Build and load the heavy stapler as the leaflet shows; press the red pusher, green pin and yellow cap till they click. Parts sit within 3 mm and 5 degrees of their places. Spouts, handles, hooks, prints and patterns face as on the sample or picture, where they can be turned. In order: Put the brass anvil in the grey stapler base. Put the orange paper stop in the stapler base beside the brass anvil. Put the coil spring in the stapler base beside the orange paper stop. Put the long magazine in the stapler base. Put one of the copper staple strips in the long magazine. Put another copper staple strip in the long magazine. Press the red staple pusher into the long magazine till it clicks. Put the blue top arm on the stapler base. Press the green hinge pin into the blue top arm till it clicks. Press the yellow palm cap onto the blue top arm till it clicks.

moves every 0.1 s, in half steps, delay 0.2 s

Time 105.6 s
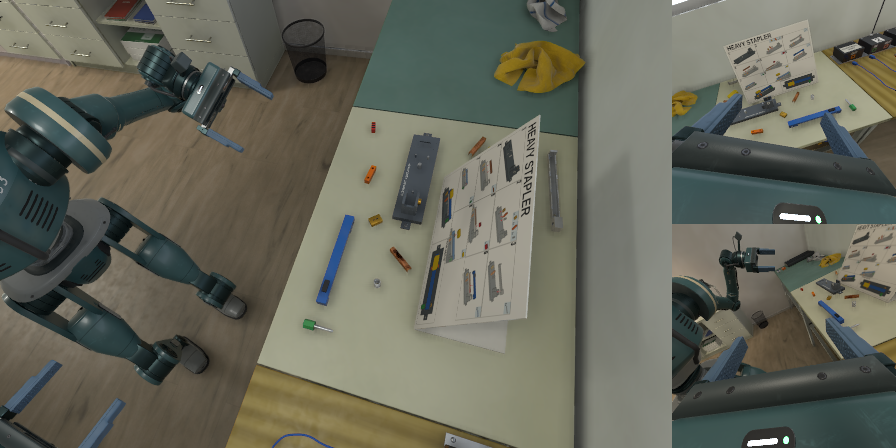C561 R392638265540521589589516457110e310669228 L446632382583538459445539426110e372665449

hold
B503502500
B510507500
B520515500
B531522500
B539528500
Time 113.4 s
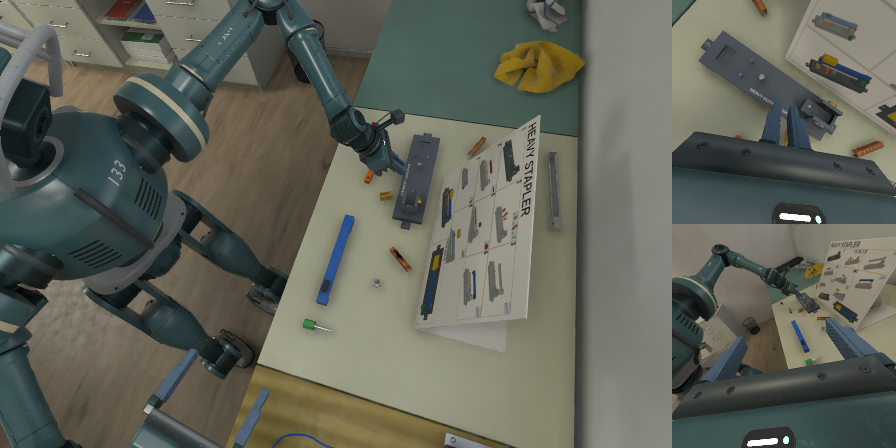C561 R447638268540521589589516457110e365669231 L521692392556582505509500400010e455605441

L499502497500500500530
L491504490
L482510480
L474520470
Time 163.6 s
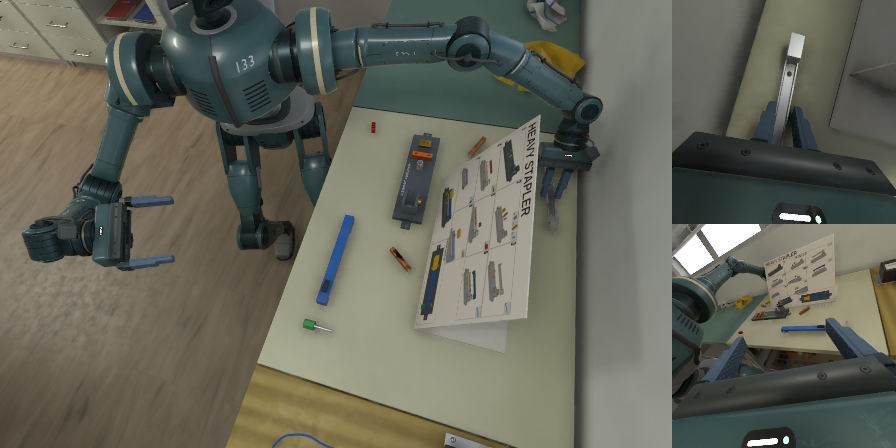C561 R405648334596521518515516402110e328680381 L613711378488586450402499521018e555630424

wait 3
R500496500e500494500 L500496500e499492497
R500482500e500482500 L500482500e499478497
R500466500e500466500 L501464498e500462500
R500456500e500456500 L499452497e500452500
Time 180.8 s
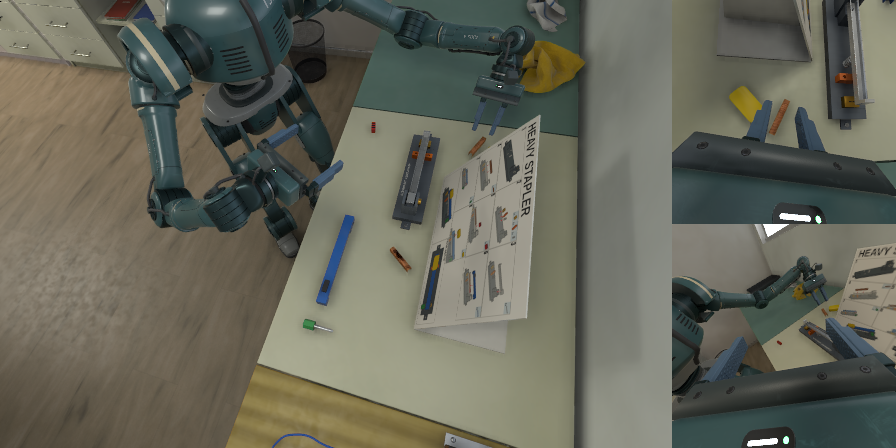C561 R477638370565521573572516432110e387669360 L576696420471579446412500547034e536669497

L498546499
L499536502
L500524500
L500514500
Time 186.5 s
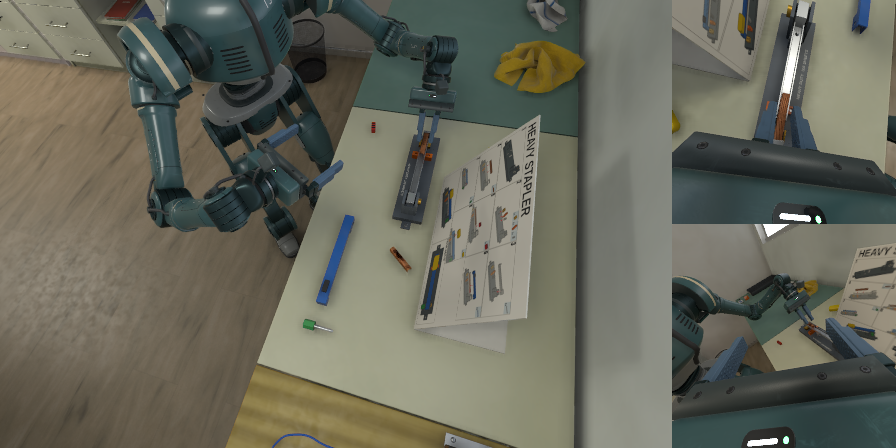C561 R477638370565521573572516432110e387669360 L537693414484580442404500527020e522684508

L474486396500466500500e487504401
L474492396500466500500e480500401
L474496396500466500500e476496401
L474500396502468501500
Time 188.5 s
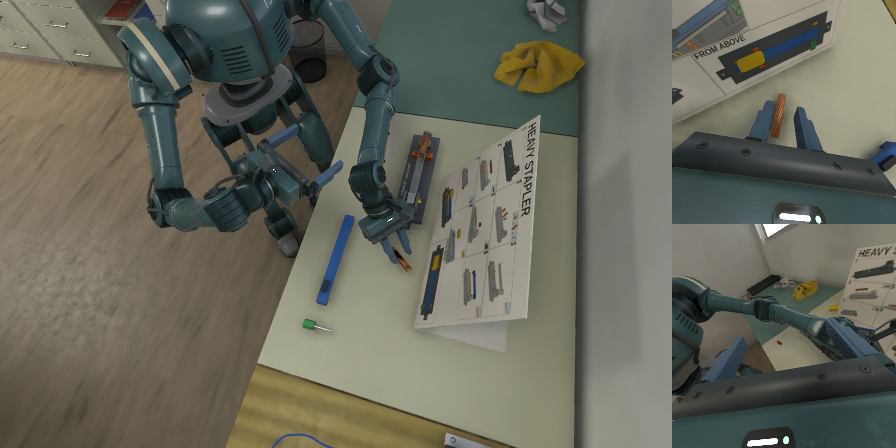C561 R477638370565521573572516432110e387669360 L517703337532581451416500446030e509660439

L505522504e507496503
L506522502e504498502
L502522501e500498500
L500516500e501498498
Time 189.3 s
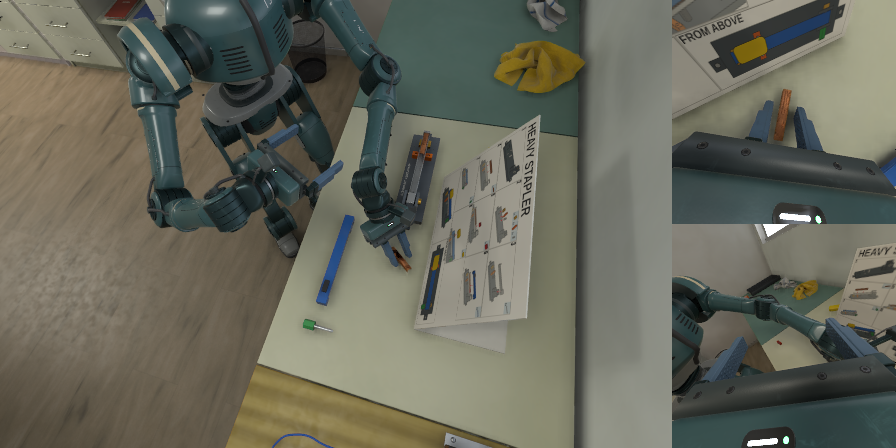C561 R477638370565521573572516432110e387669360 L517710338531581451416500446030e510659439

hold
hold
hold
hold
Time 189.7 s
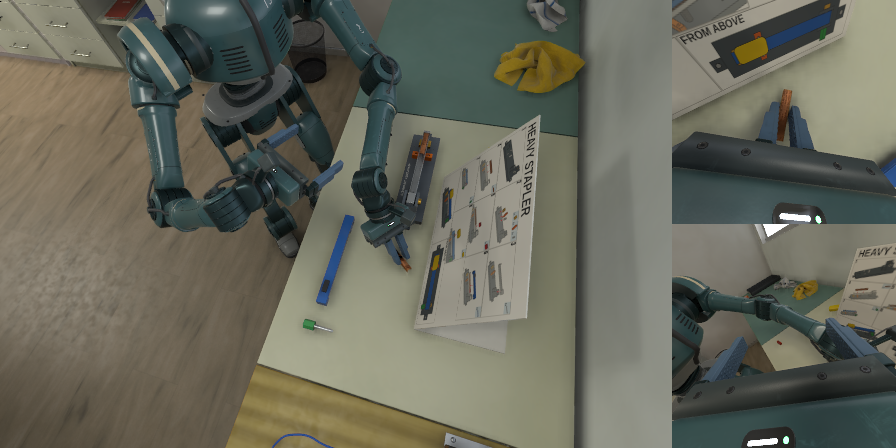C561 R477638370565521573572516432110e387669360 L518710338531581451416500446012e510659439

hold
L498500499500500500496
hold
hold
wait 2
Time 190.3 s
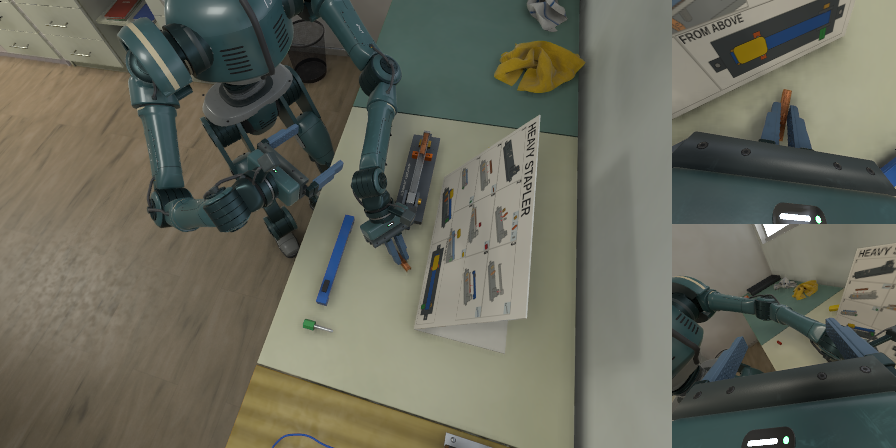C561 R477638370565521573572516432110e387669360 L517710338531581451416500446011e510659439

hold
L502484501
L503468503e521476502
L505442515500504500500
L507428531500510500500
L514424555500522500500
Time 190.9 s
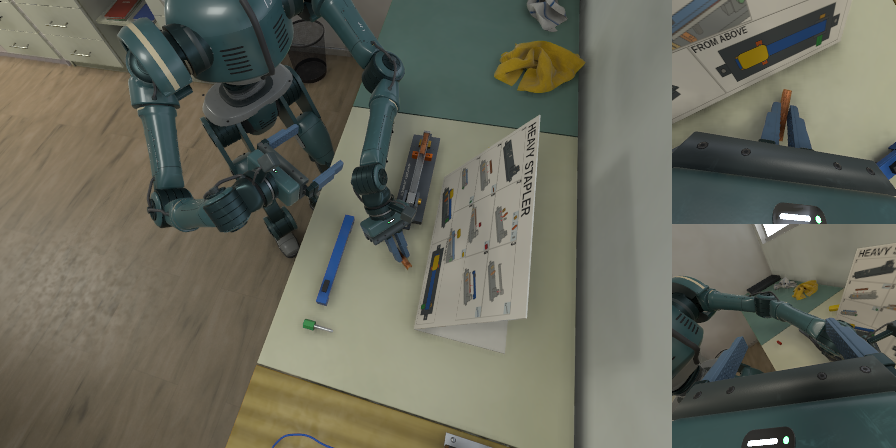C561 R477638370565521573572516432110e387669360 L518705339532581451416500446011e512657439

L520432573500532500500
L523448585502538501500
L520464588502540501500
L519478590500540500500
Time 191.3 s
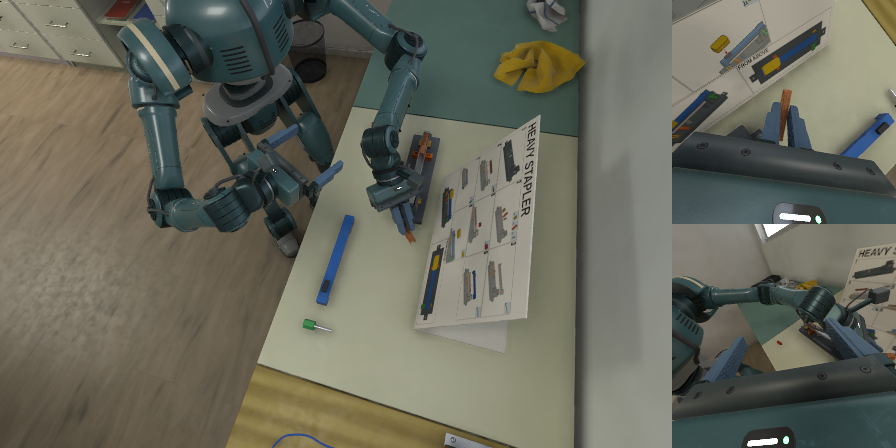C561 R477638370565521573572516432110e387669360 L520692348525581446409500458011e526653450

L521486591500540500500e546504603
L522494589500540500500
L522500589500542500500
L522508589500540500500
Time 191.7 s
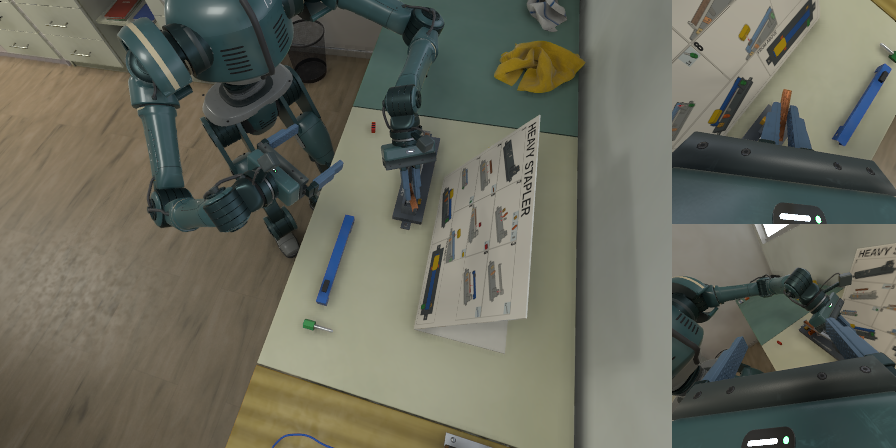C561 R477638370565521573572516432110e387669360 L525686369507581442401500489011e539652470

L522516589502540501500
L520526584502536501500
L517532574500532500500
L511534552500520500500
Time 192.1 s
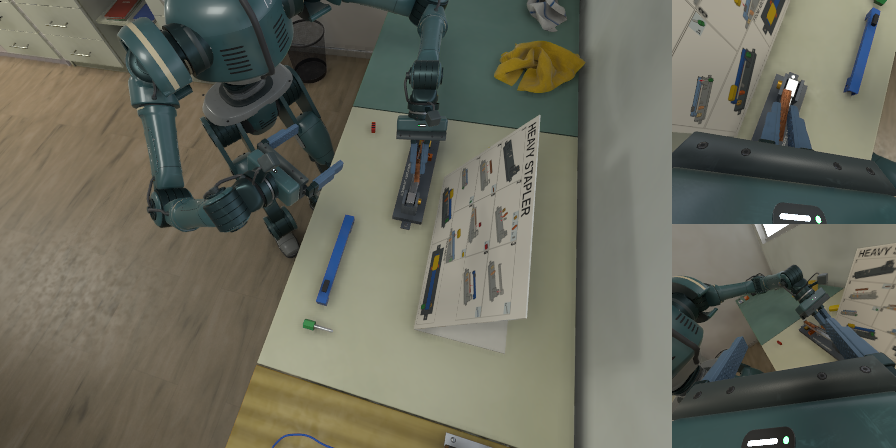C561 R477638370565521573572516432110e387669360 L529687386492581442401500514011e544651491

L508530527500508500500
L502518510
hold
hold
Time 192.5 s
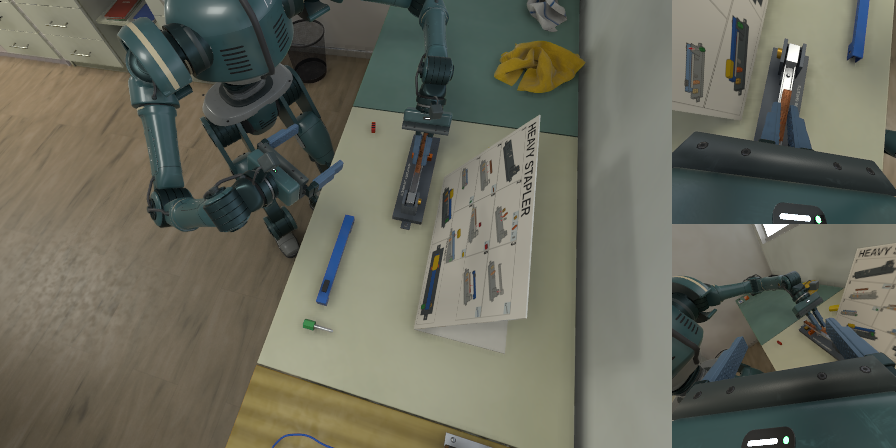C561 R477638370565521573572516432110e387669360 L532693397483581444404500530011e544651503

hold
L502502501
L503504503502500501500
L502508505
L500508504
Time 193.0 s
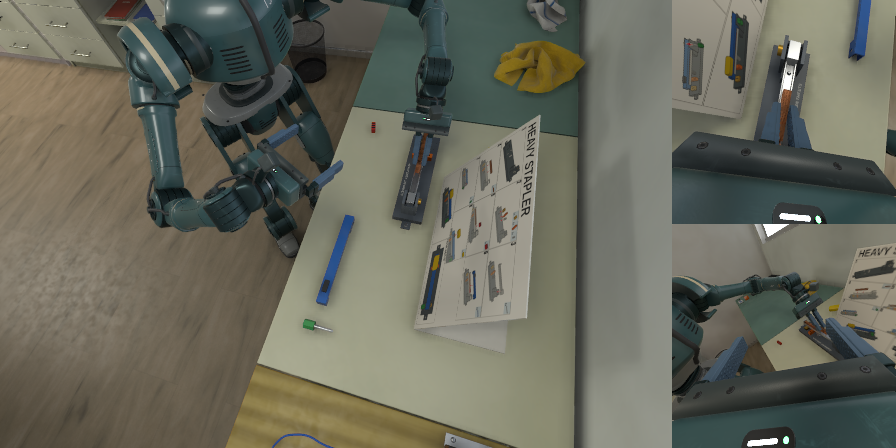C561 R477638370565521573572516432110e387669360 L532695398483581444404500529011e544651503

L500510504
L501510503
L499510502
L499510502
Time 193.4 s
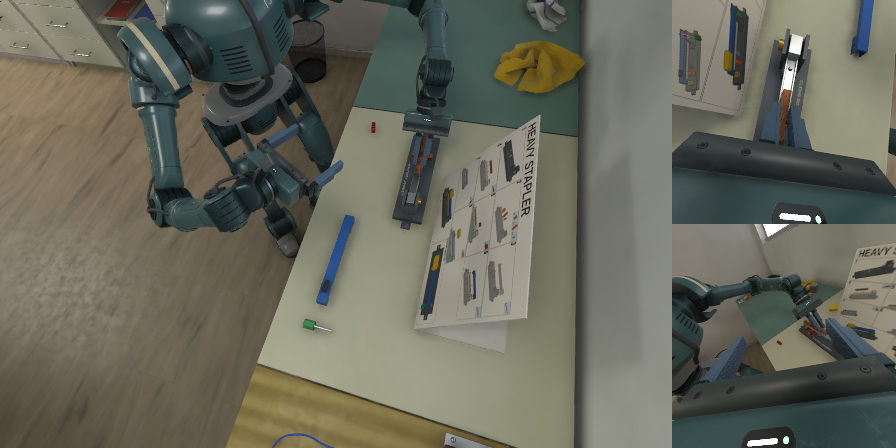C561 R477638370565521573572516432110e387669360 L532696399482581445404499530011e544652504

L499508502
L501504503
hold
L500500500
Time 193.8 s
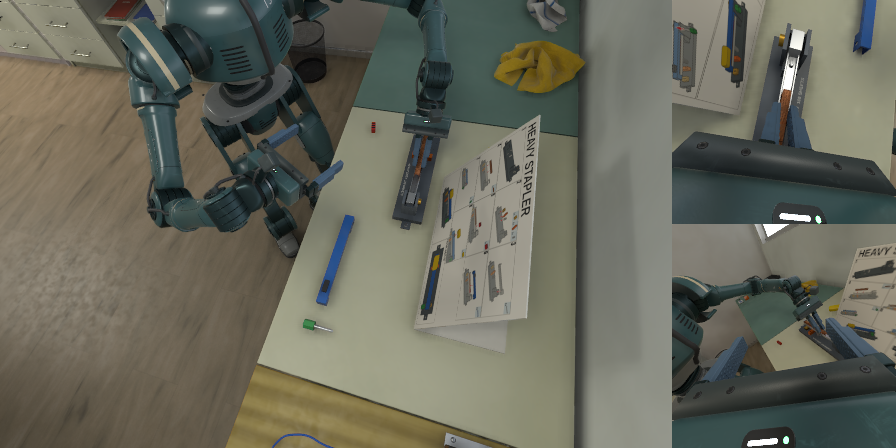C561 R477638370565521573572516432110e387669360 L532698399482581445404499529011e544652504

hold
hold
L500500500500500500510
L500500500500500500509
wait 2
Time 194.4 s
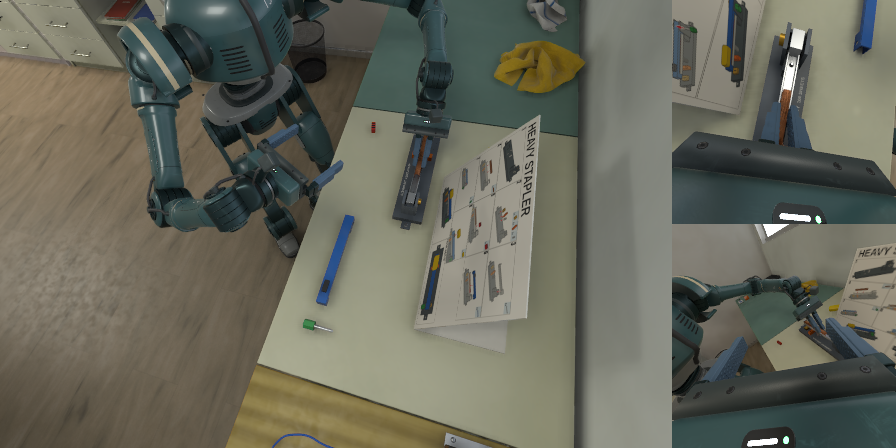C561 R477638370565521573572516432110e387669360 L532698399482581445404499529011e544652504

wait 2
L500486500
L493474501500500500510
L469470513501500498500
L439478527503500499500
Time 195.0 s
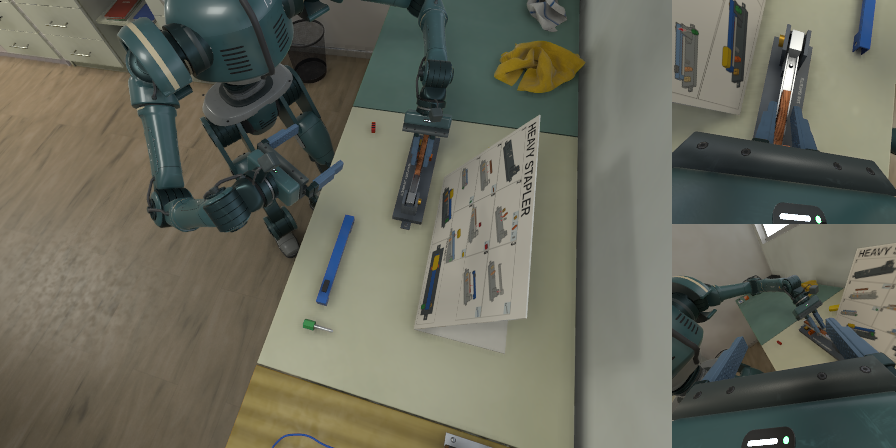C561 R477638370565521573572516432110e387669360 L532696399482581445404499529021e544652504

L416492537503502499500
L403508540503502499500
L398518542504502500500
L398518542
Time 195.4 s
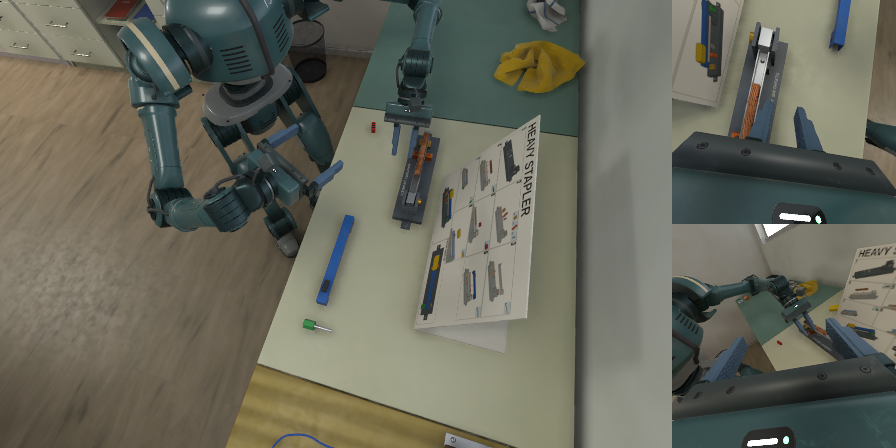C561 R477638370565521573572516432110e387669360 L519693405483582446405500530030e544650507

L403520540503502499500
L419518534e495518496
L440514525
L461508516
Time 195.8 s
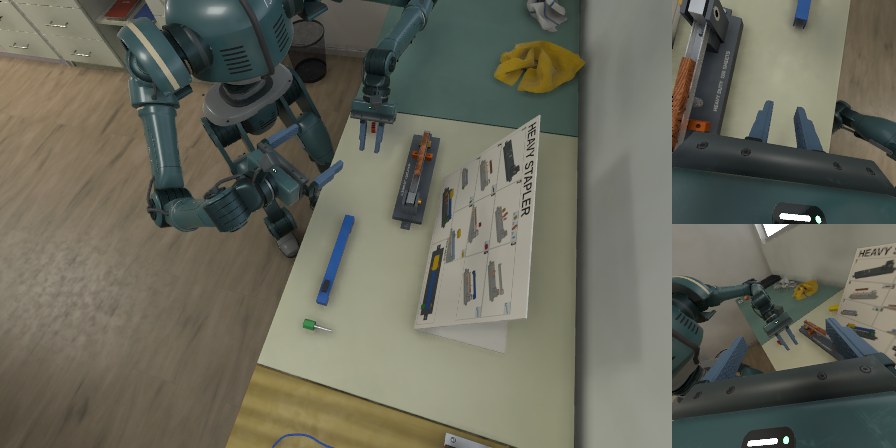C561 R477638370565521573572516432110e387669360 L499697414483583447405501531030e543654509

L479504509
hold
hold
hold
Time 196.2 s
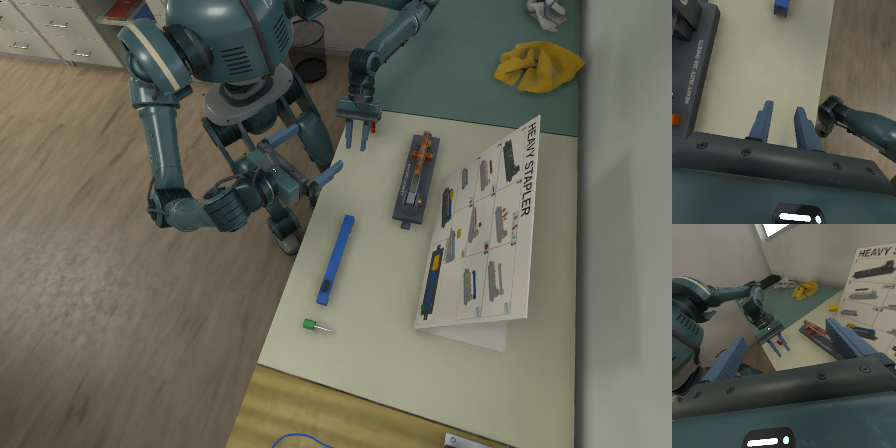C561 R477638370565521573572516432110e387669359 L491698417483584448405500531030e542657508

hold
B500500501
B498503510
B495508528
B492514546
B491518557
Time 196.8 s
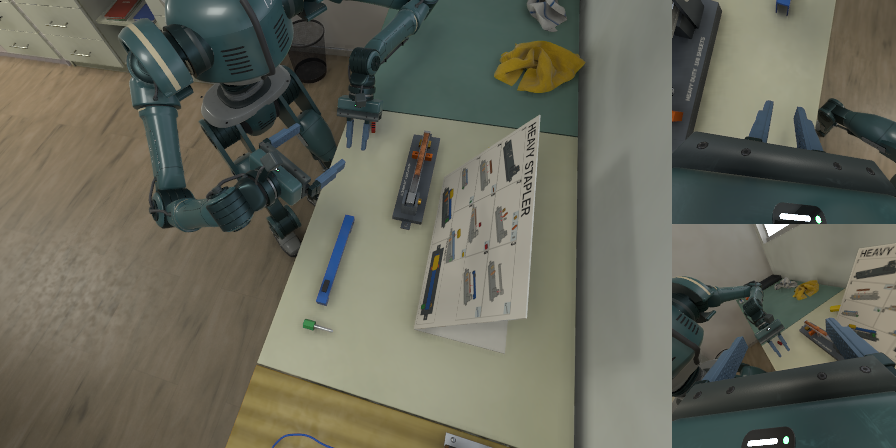C561 R479638371564521574573516433110e388669360 L493698419484584448404500529030e542657510

B490519559
B491516554
B493512539
B497506519
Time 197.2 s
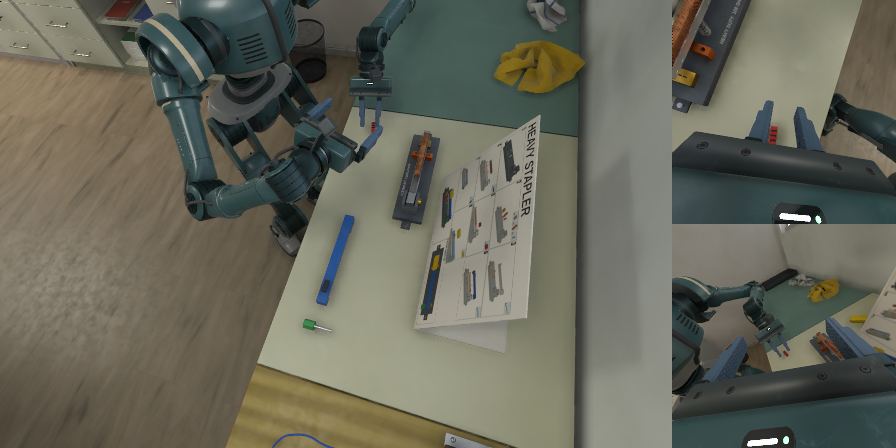C561 R495638388552521583582516444110e408669363 L502698437492584446401500515030e537657535

hold
hold
hold
hold
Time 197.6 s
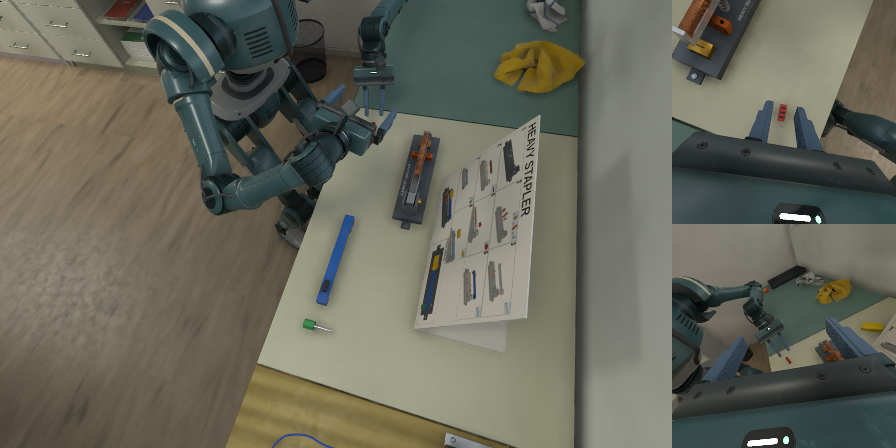C561 R502638398546521586585516450110e417669366 L505698447496583445400500508030e533657547

hold
hold
L498508499
L498516499502500501500
L497528497
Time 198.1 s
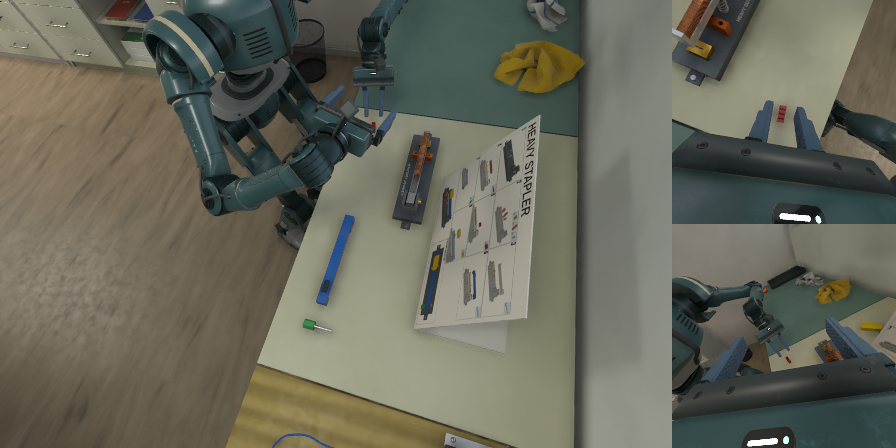C561 R502638397546521586585516450110e417669366 L505698446496584445400500508030e533657546

L497536497
L498538499
L500532500
L500522500
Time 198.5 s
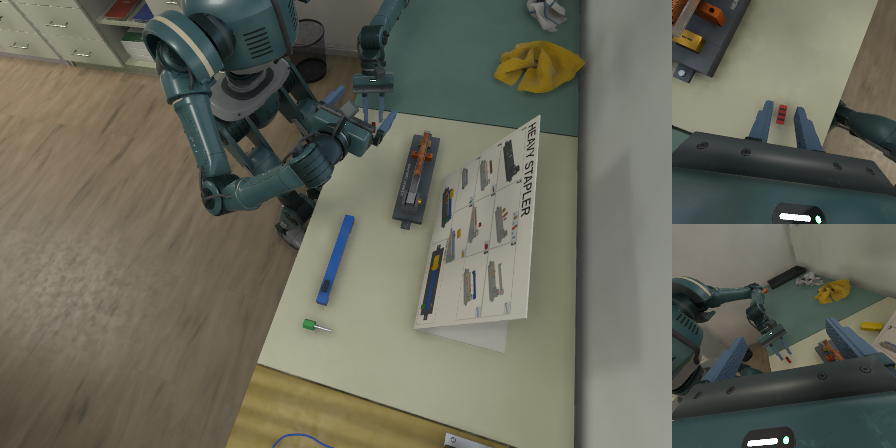C561 R502638397546521586585516450110e417669366 L505705445495584446400500508030e532659546

L498516499
hold
hold
hold
